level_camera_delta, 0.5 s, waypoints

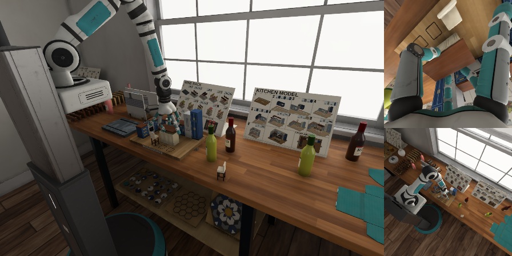R -159 501 1031, 1 100 0, 59 0 81, 60, tips 0 -38 147, 106 -34 136, 22 31 147, -22 31 147, -102 -33 138. Base. Camera 614, -3 45 89, 100 6 0

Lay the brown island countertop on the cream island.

R500505500500500500485t500504499i500500500m499497499r501498499l500500500 B500500500
